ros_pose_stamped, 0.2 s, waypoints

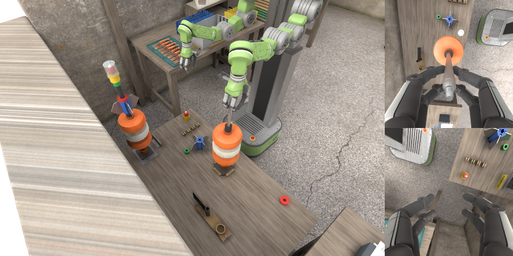R 511 -238 388, 0 -1 -100, 95 31 0, 54, tips 18 -35 146, 18 35 147, -18 34 147, -18 -35 146. L 685 317 555, -1 0 -100, -100 -9 1, 9, tips 18 12 145, 18 -13 145, -18 -4 142, -18 5 142. Base. Camera 1220 750 1235, -37 -52 -77, -78 63 -6
right_pose: {position: {x: 0.5114, y: -0.2383, z: 0.3882}, orientation: {x: 0.587, y: 0.809, z: -0.002, w: 0.003}}
right_gripper: {position: 0.0542}
right_thumb: {thumb_x: 0.0185, thumb_y: -0.0349, thumb_z: 0.1464}
right_index: {index_x: 0.0184, index_y: 0.0353, index_z: 0.1466}
right_middle: {middle_x: -0.0184, middle_y: 0.0345, middle_z: 0.1467}
right_ring: {ring_x: -0.0184, ring_y: -0.0346, ring_z: 0.1464}
left_pose: {position: {x: 0.6848, y: 0.3168, z: 0.5553}, orientation: {x: 0.737, y: -0.676, z: -0.003, w: 0.003}}
left_gripper: {position: 0.0087}
left_thumb: {thumb_x: 0.0180, thumb_y: 0.0121, thumb_z: 0.1448}
left_index: {index_x: 0.0184, index_y: -0.0126, index_z: 0.1452}
left_middle: {middle_x: -0.0184, middle_y: -0.0043, middle_z: 0.1421}
left_ring: {ring_x: -0.0184, ring_y: 0.0048, ring_z: 0.1418}
base: {forward: 0.0000, left: 0.0000, turn_left: 0.000}

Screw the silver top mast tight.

right_pose: {position: {x: 0.5112, y: -0.2385, z: 0.3882}, orientation: {x: 0.587, y: 0.809, z: -0.002, w: 0.003}}
right_gripper: {position: 0.0544}
right_index: {index_x: 0.0184, index_y: 0.0358, index_z: 0.1466}
right_middle: {middle_x: -0.0184, middle_y: 0.0347, middle_z: 0.1467}
right_ring: {ring_x: -0.0184, ring_y: -0.0346, ring_z: 0.1469}
left_pose: {position: {x: 0.6939, y: 0.3145, z: 0.5563}, orientation: {x: 0.551, y: -0.834, z: -0.004, w: 0.002}}
left_gripper: {position: 0.0000}
left_thumb: {thumb_x: 0.0180, thumb_y: -0.0179, thumb_z: 0.1258}
left_index: {index_x: 0.0184, index_y: 0.0304, index_z: 0.1132}
left_middle: {middle_x: -0.0184, middle_y: 0.0307, middle_z: 0.1150}
left_ring: {ring_x: -0.0184, ring_y: -0.0302, ring_z: 0.1157}
base: {forward: 0.0002, left: 0.0002, turn_left: 0.000}
